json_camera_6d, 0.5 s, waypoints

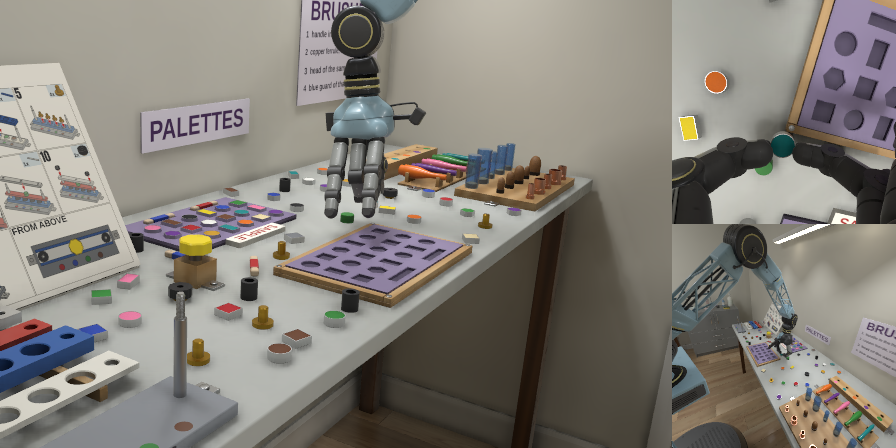R 56 -40 1302, 7 98 19, -30 20 -93, 18, tips 0 -23 157, 30 116 164, 0 19 160, -30 116 164. Camera 375, 6 -96 -29
{"arm": {"position": [0.056, -0.040, 1.302], "rotation": [0.951, -0.010, -0.310, -0.302, 0.204, -0.931], "gripper": 0.018, "thumb": [0.000, -0.023, 0.157], "index": [0.030, 0.116, 0.164], "middle": [0.000, 0.019, 0.160], "ring": [-0.030, 0.116, 0.164]}}

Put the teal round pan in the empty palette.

{"arm": {"position": [0.030, 0.010, 1.139], "rotation": [0.640, 0.105, -0.761, -0.768, 0.082, -0.635], "gripper": 0.016, "thumb": [0.000, -0.022, 0.157], "index": [0.030, 0.116, 0.164], "middle": [0.000, 0.018, 0.159], "ring": [-0.030, 0.116, 0.164]}}
